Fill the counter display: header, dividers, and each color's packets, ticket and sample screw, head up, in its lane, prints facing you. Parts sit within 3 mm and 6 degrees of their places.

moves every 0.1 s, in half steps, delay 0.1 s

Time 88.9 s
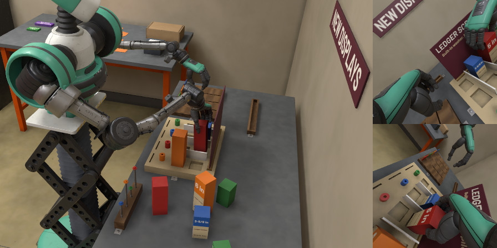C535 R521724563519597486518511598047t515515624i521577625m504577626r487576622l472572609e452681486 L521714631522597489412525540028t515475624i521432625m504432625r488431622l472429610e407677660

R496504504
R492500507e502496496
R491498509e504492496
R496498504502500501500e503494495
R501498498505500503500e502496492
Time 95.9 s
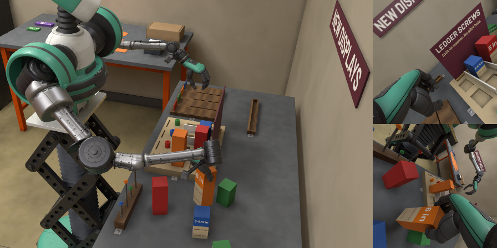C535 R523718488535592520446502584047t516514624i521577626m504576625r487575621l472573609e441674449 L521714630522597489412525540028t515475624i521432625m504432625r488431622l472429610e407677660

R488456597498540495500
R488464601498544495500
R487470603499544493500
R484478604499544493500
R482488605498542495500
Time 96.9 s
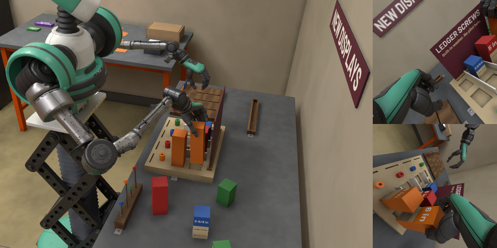C535 R516710539545588485516509598047t516514624i521577626m504576625r487575621l472572609e441684460 L521714631522597489412525540028t515475624i521432625m504432625r488431622l472429610e407677660

R499526502
R498510499
hold
R498498499
Rt498522496r501497500
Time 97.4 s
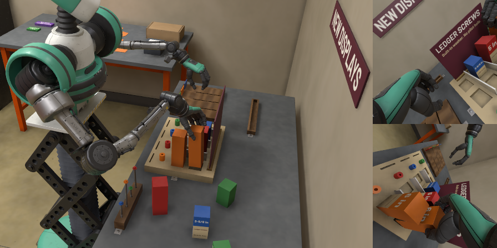C535 R516717541545587482522509597047t516514624i521576626m504576625r487575621l472572609e440687462 L521714630522597489412525541028t515475624i521432625m504432625r488431622l472429610e407677660

hold
hold
R499496497
hold
hold
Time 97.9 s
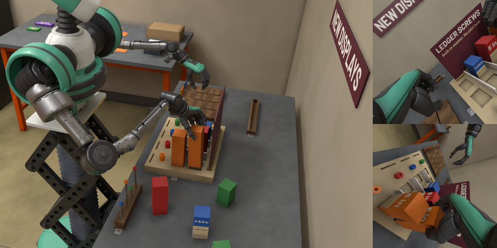C535 R516716541545587482521509597047t516514624i521576626m504576625r488576622l472572609e440687462 L521714631522597489412525540028t515475624i521432625m504432625r488431622l472429610e407677660

hold
R499500502
R500504504496496498500
R499508506496492496500
R497508505496492496500
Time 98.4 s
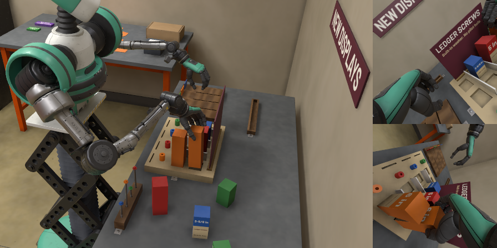C535 R516717541546587482520510598047t516514624i521576626m504576625r488576622l472572609e440687462 L521714630522597489412525540028t515475624i521432625m504432625r488431622l472429610e407677660

R497508501
R497508501500500500500
R496504504
R492500507
R491498509
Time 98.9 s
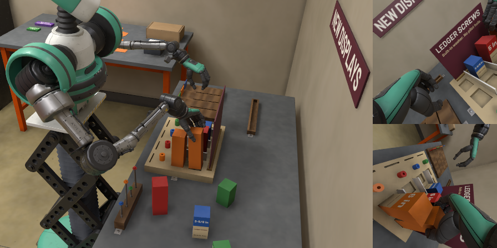C535 R515719542548586482518511598047t516514624i521576626m504576625r488576622l472572609e440687462 L521714630522597489412525540028t515475624i521432625m504432625r488431622l472429610e407677660

hold
R498498499504500502500
R504500493506500505500
R505500489508500506500
R507500490509500504500
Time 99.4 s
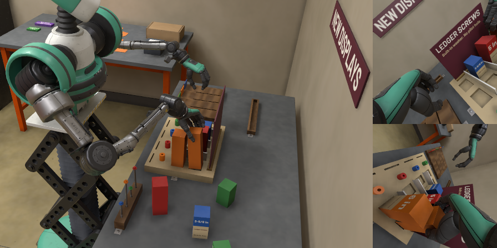C535 R515720542545588484517509598047t515514624i521576626m504576625r488576622l472572609e439688462 L521714630522597489412525540028t515475624i521432625m504432625r488431622l472429610e407677660

R505500489509500504500
R505500489509500504500
R507498490507500504500
R506502492505500503500
R504506496t500523496i499488498
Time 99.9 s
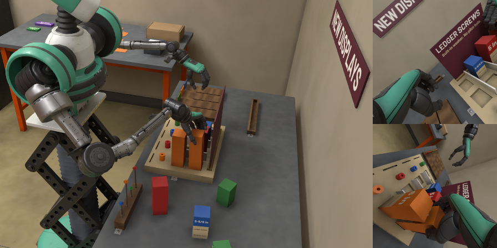C535 R517721540542590490517502598047t515514624i521576626m504576626r488576622l472572609e438688460 L521714630522597489412525540028t515475624i521432625m504432625r488431622l472429610e407677660

R502508496
R502506496
R503506495
R502504496
hold
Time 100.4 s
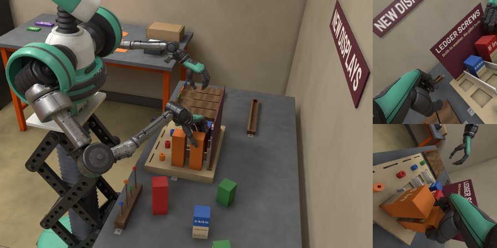C535 R518723538542590491517502598047t515514624i521576626m504576625r488576622l472572609e437688460 L521714631522597489412525540028t515475624i521432625m504432625r488431622l472429610e407677660

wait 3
R499500502
hold
hold
Rt501523496m499491497
hold
R499502502t501519497i500490498m500493498
R500500500t500508499i500496499m501497499r500499500
Rt500499500i500501500m501501500r500501500
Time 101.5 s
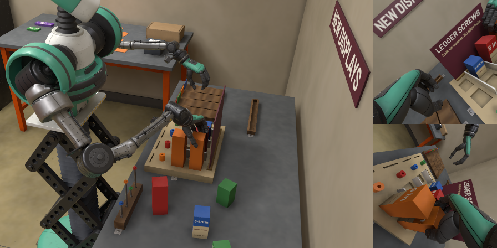C535 R518723539542590491517502598047t515514624i521576625m503576625r488575622l472572609e437688460 L521714631522597489412525540028t515475624i521432625m504432625r488431622l472429610e407677660

Rm500502500r500502500l500501500
Rt500499500i500502500m500502500r500502500l500503500
Rt500499500i500502500m500502500r500503500l500504500
Rt500496500i500505500m500505500r500505500l500506500
Rt500492500i500508500m500509500r500510500l500514500
R499488502t500496500i500505500m500506500r500506500l500510500
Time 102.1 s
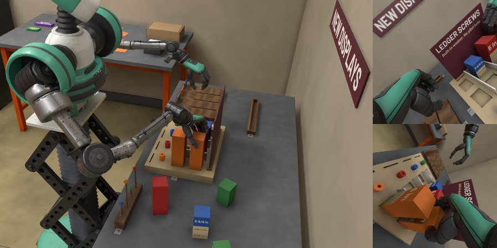C535 R518723539542590491517502598057t515510624i521581625m504581625r488581622l472578609e437688460 L521714631522597489412525540028t515475624i521432625m504432625r488431622l472429610e407677660

R500468500t500496500i500506500m500506500r500507500l501507500
R498446490499504502500
R495428471503510504500t500499500l501502500
R488440443506518505500l500503499
R482472411507524508500
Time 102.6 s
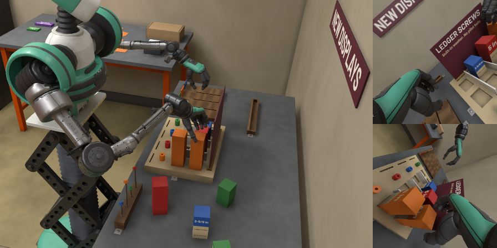C535 R517711535540591491522500598069t515504624i521589626m504588625r488589622l473589609e439685458 L521714631522597489412525540028t515475624i521432625m504432625r488431622l472429610e407677660

R484500392507528508500
R494512386509530509500
R507514387511532510500
R515514389512534508500
R521514390513536506500
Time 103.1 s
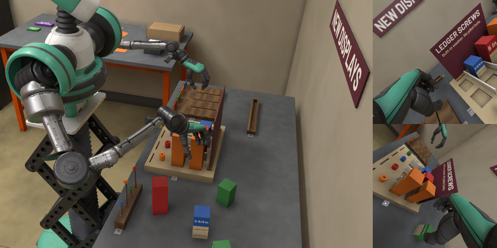C535 R515712506530595489548495588069t515505624i521589626m504589625r488589622l472591609e425684443 L521714630522597489412525540028t515475624i521432625m504432625r488431622l472429610e407677660

R526512388513538506500
R529510387513538506500
R528510389515538505500
R532510391514538503500
R534512390515536501500
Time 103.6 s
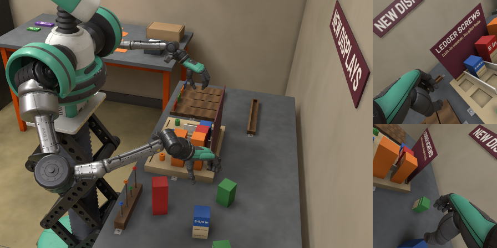C535 R521715476522597494575487565069t515505624i521589626m504589625r488589622l472591609e416681436 L521714630522597489412525540028t515475624i521432625m504432625r488431622l472429610e407677660

R534512390513536500500
R532514391513534500500
R531518393514534498500
R533524393513532497500
R533534398511530496500
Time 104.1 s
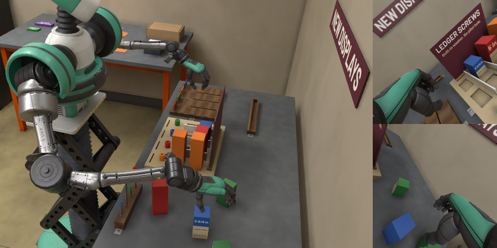C535 R530719447521598500592480535069t515505624i521589626m504589625r488589622l472591609e415680434 L521714630522597489412525540028t515475624i521432625m504432625r488431622l472429610e407677660

R529544405509526495500
R522554428506522496500
R513554460504514497500
R504542487501506498500
R501520498
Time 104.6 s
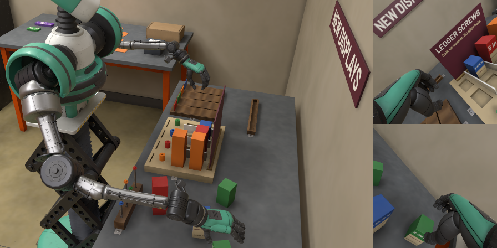C535 R536732428523597504596476515069t515505624i521589626m504589625r488589622l472591609e420682438 L521714630522597489412525540028t515475624i521432625m504432625r488431622l472429610e407677660

hold
hold
hold
hold
R501512503500502500500t500505500i500496500m500495500r500496500l500495501
R501522503l500495501
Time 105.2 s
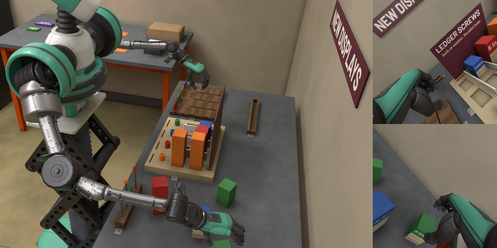C535 R536733428524597503596476515069t515505624i521589626m504588625r488589622l472591609e420683439 L521714630522597489412525540028t515475624i521432625m504432625r488431622l472429610e407677660

R501528503i500496500m500495500r500496500l500496500
R501528503t500504500i500496500m500495500r500495500l500501499
R500530500t500504500i500495500m500495500r500495500l499503498
R500530500t500504500m500495500r500495500l499505498
R500528500t500504500i500495500m500495500r500495500l499508498
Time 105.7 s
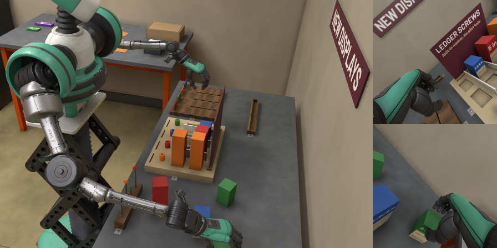C535 R536741428524597503596476515054t515512624i521581626m504580625r488582622l473582611e422685442 L521714630522597489412525540028t515475624i521432625m504432625r488431622l472429610e407677660

R498528499t500504500i500495500m500495500r500495500
R500524500t500499500i500495500m500500499r500495500
R500520500t500503500i500498500m500499500r500499500
R498512499t501513498i500495499m500497499r500499499
Rt502522497i500491499m500494499r500498499
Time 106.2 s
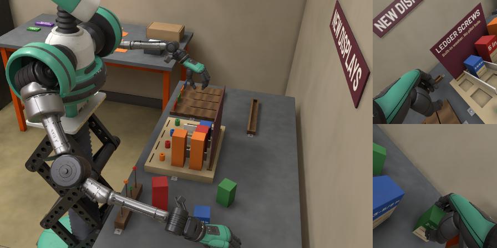C535 R536747428524597503596476515050t515513625i521578626m504578625r488577622l472590609e424686444 L521714631522597489412525540028t515475624i521432625m504432625r488431622l472429610e407677660

Rt502522496i500489498l500499500
Rt501522496i500487498m500492498
R500498500
R499482502l500498500
R499460502500502500500
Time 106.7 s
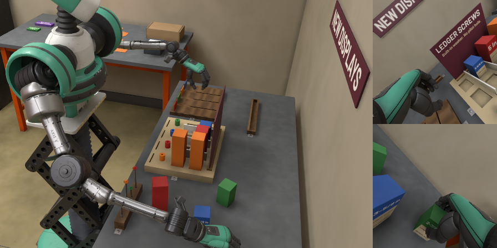C535 R536747428524597503596476515046t516516624i521578625m504577625r488577621l472589609e424686445 L521714631522597489412525540028t515475624i521432625m504432625r488431622l472429610e407677660

R499428511498504499500
R495408524498506499500
R488402543499508497500l500499500
R484408559499510497500
R482424578499510497500
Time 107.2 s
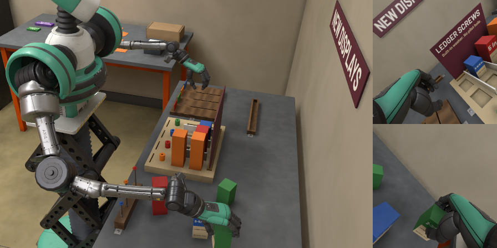C535 R534727435525597500596475510046t515516624i521577625m504577625r488577621l473586609e416684438 L521714630522597489412525540028t515475624i521432625m504432625r488431622l472429610e407677660

R479438592499510497500t500521496l500499500
R477452600497510496500
R477462605497510496500
R476470607498510499500
R476474607498510499500
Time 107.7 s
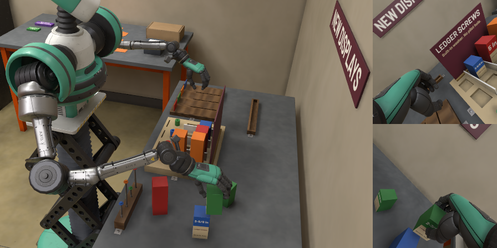C535 R528713460528596495596472501046t515516624i521577625m504577625r488577621l473585609e411687439 L521714630522597489412525540028t515475624i521432625m504432625r488431622l472429610e407677660

R476474607497510496500
R475474608497510496500
R475474608498510499500
R475474608498510499500e533522554
R475474608496510498500
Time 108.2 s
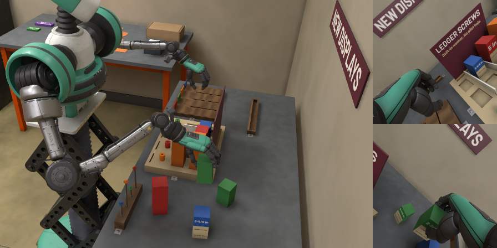C535 R522707489529595491595470492046t515516624i521577625m504577625r488577621l473585609e415696451 L521714630522597489412525541028t515475624i521432625m504432625r488431622l472429610e407677660

R476474607496510498500
R476474607496508498500
R476474607498508499500
R478474607498508499500
R478474607498506499500
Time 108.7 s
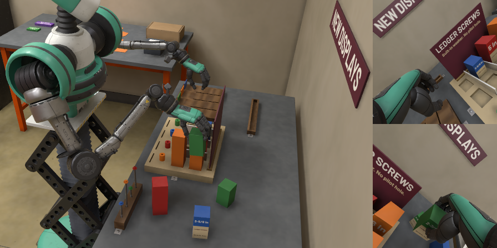C535 R516700517530594486594468484046t515516624i521577625m504577625r488577621l473585609e425701470 L521714630522597489412525540028t515475624i521432625m504432625r488431622l472429610e407677660

R476474607498504499500e538492577
R475476608e538486572
R475478608e549472560
R475482608e559456547
R477490605e561446544
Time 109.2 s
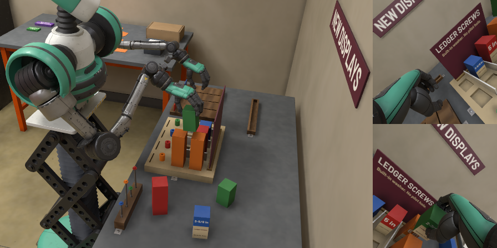C535 R510694547530594484593467482046t515516624i521577625m504577625r488577621l473585609e436697490 L521714631522597489412525540028t515475624i521432625m504432625r488431622l472429610e407677660

R478498598e551446545
R482512576e534460535
R488520547e519476520
R494516521e508490506
hold
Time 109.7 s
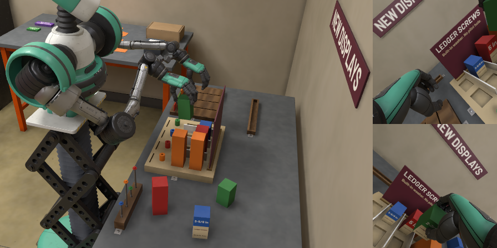C535 R505696567530594484593467482046t515516624i521577625m504577625r488577621l473585609e448686499 L521714631522597489412525540028t515475624i521432625m504432625r488431622l472429610e407677660

hold
hold
hold
B500505500
B500513500
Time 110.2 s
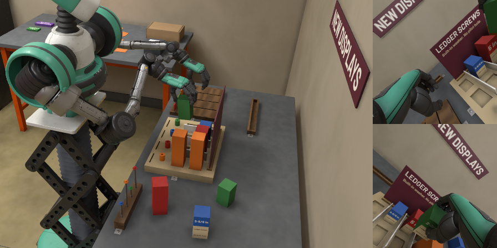C535 R505697567530594484593468482046t515516624i521577625m504577625r488577621l473585609e448686500 L521714631522597489412525540028t515475624i521432625m504432625r488431622l472429610e407677660

R501500503 B500523500
Rt499522496l500499500 B499532500
B499539500
B499543500
B499545500
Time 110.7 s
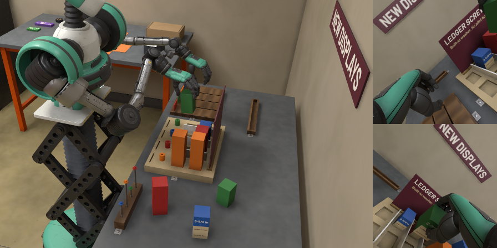C535 R509697582530594484593468482046t514515624i521577625m504577625r488577621l473584609e451686512 L524714646522597489412525540028t515475624i521432625m504432625r488431622l472429610e410677673

B499545500
B500543500
B500539500
B499534500
B499526500
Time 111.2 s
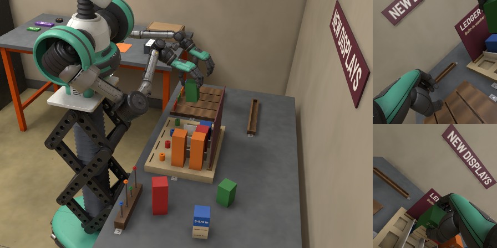C535 R513697605530594484593468482046t514515624i521577625m504577625r488577621l473584609e455686535 L529714669522597489412525540028t515475624i521432625m504432625r488431622l472429610e415677696

B500517500
B500507500
hold
hold
hold
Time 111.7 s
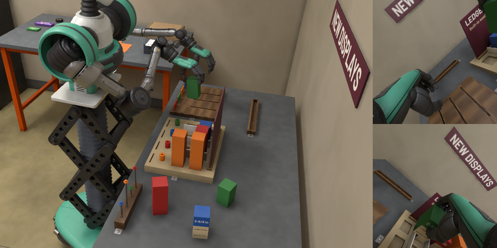C535 R514697610530594484593468482046t514515624i521577625m504577625r488577621l473584609e457686543 L530714674522597489412525540028t515475624i521432625m504432625r488431622l472429610e416677704

Rt501522496i499488498l500499500
hold
hold
hold
hold
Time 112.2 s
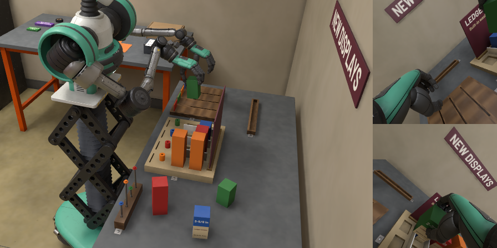C535 R514697610530594484593468482046t514515624i520577625m504577625r487577621l473583609e457686543 L530714674522597489412525540028t515475624i521432625m504432625r488431622l472429610e416677704

R492518507e503498499
R485540517e506494496
R484564519e502498496
R488580516e489510499
R496592504e482522496
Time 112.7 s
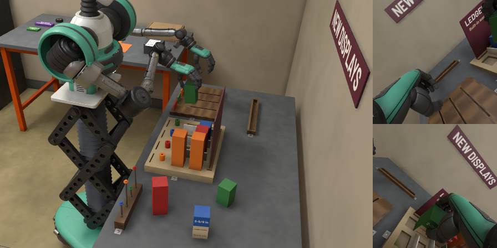C535 R512707613530594484593467482046t514515624i520577625m504577625r487577621l473583609e457685543 L530714674522597489412525540028t515475624i521432625m504432625r488431622l472429610e416677704

R506592492e481524488
R513590482e481522484
R516582481e485516486
R512566486
R505546494
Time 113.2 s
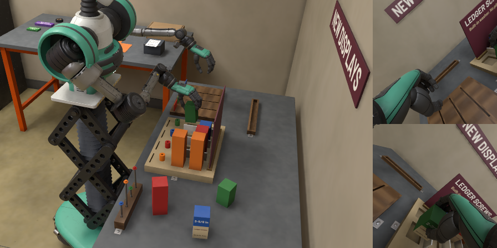C535 R514731610530594484593468483046t514515624i520577625m504577625r487577621l473583609e453690540 L530714674522597489412525541028t515475624i521432625m504432625r488431622l472429610e416677704

R501524498
hold
hold
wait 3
R502496501
hold
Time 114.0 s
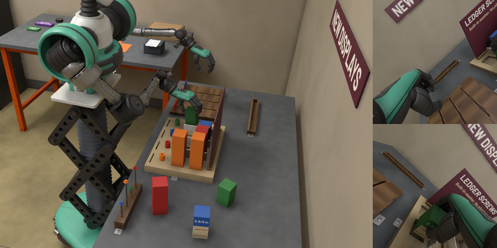C535 R515736610530594484593468483046t514515624i520577625m504577625r487577621l473583609e451692540 L530714674522597489412525540028t515475624i521432625m504432625r488431622l472429610e416677704

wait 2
R497500501500498500500
R497504501501494503500
R499508502500490504500
R500510500501492503500
R500510500
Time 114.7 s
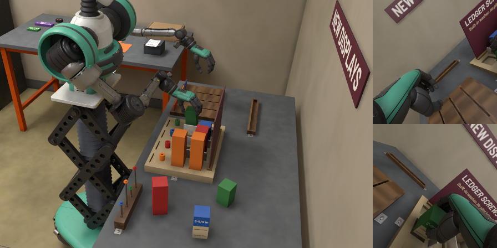C535 R515737611529595486594469486046t514515624i520577625m504577625r487577621l473583609e451692539 L530714674522597489412525540028t515475624i521432625m504432625r488431622l472429610e416677704

R498508499
R496504504
R494500508
R495500506502500501500t502522495r500498500l500499500
R500502500506500505500
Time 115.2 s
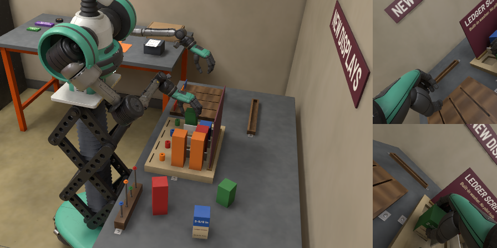C535 R514739611529595487594469487046t514515624i520577625m504577625r487577621l473583609e451692539 L530714674522597489412525540028t515475624i521432625m504432625r488431622l472429610e416677704

R504504493512500508500
R505504489515500510500
R504506491513500509500
R503508495
R500508496
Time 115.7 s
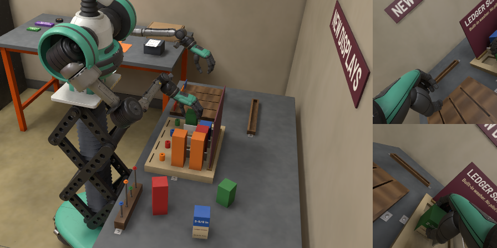C535 R515740610523597496596477485046t514516624i520577625m504577625r487577621l473582609e450693535 L530714674522597489412525541028t515475624i521432625m504432625r488431622l472429610e416677704

R500510496
R502510496
hold
R501500498
hold
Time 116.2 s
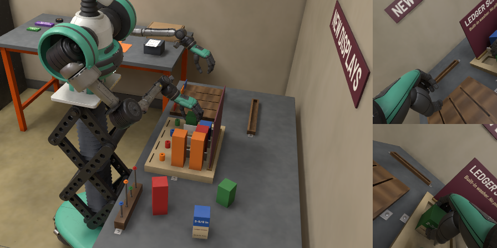C535 R515743609522597496596477485046t515516624i520577625m504577625r487577622l473582609e449694535 L530714674522597489412525540028t515475624i521432625m504432625r488431622l472429610e416677704

hold
Rt501520497i500489499m501493499r500498500l500499500
Rt500509499i500495499m500497499r500499500
R500498500t500499500i500501500m499500500r500501500l500501500
Rt500499500m500501500l500502500
Rt500499500i500502500m500502500r500502500l500503500
Rt500499500i500502500m500502500r500503500l500503500
Rr500502500
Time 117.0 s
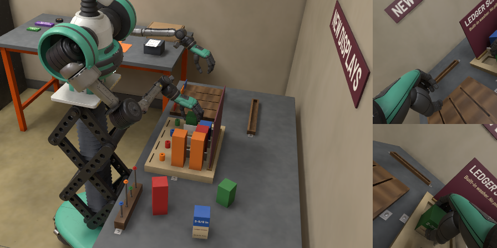C535 R516743609522597496596477485051t515513624i520580625m503579625r487579622l472584609e449694535 L530714674522597489412525540028t515475624i521432625m504432625r488431622l472429610e416677704

R500484500t500493500i500506500m500507500r500507500l501504500
R500464500t500491500i500508500m501509500r500509500l501505500e512488495
R501436498t500493500l501503500e531470486
R500412496i501504500l500502499e539462484
R501398485499498502500e534466477
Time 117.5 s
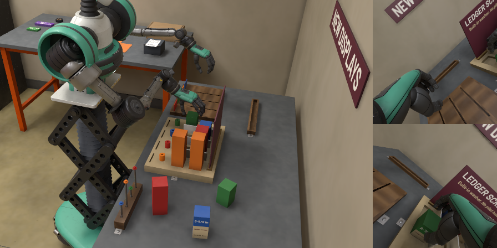C535 R516733609523597496596477485068t515505624i520588625m504588625r487588622l473590609e452691533 L530714674522597489412525540028t515475624i521432625m504432625r488431622l472429610e416677704

R503392475499496502500e526470470
R507396459498490504500l499503499e520470454
R510404443498482504500e516468436
R515418425497478505500
R517430412497476505500e489480414
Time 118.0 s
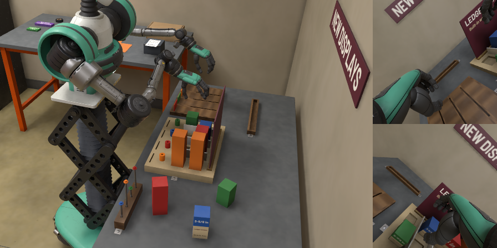C535 R517706599521598498598479494069t515504624i521589625m504588625r487589622l473588609e459682522 L530714674522597489412525540028t515475624i521432625m504432625r488431622l472429610e416677704

R518444404497474505500
R519456398497472505500
R523466395496472507500
R526472393496470507500
R531478393496470504500
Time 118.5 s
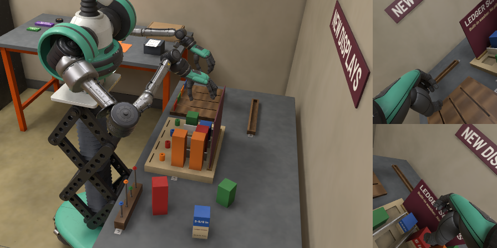C535 R522693572515599499597485520069t515504624i521589625m504588625r487589622l473589609e453676498 L530714674522597489412525540028t515475624i521432625m504432625r488431622l472429610e416677704

R531482393496470504500
R531486393495470506500
R533488393495468506500e467462450
R534492394494468504500e475466461
R537496393494470504500e482474473
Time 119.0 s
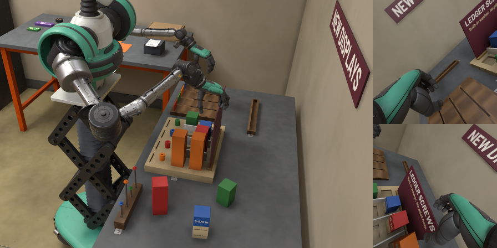C535 R530689543511599498588491547069t515504624i521589625m504588625r487589622l473589609e443667480 L530714674522597489412525540028t515475624i521432625m504432625r488431622l472429610e416677704

R537504393494470504500
R536510395495470502500
R534528401495472502500
R532544404495474502500
R528562416495474502500
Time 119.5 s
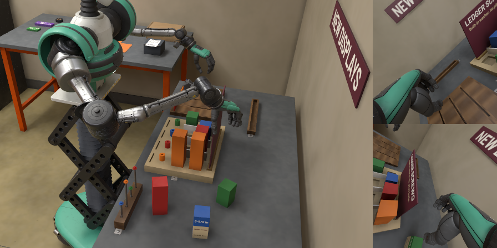C535 R540693515509600496573496569069t515504624i521589625m504588625r487589622l473589609e441662477 L530714674522597489412525540028t515475624i521432625m504432625r488431622l472429610e416677704

R527578428495476502500
R520592445495480502500
R514602458496486500500
R510606471
R505606480
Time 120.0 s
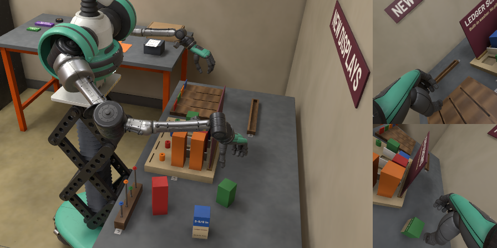C535 R545717499508600495559500581069t515504624i521589625m504588625r487589622l473589609e446666483 L530714674522597489412525540028t515475624i521432625m504432625r488431622l472429610e416677704

R503590490
R500570496498500499500
R501540498
hold
hold
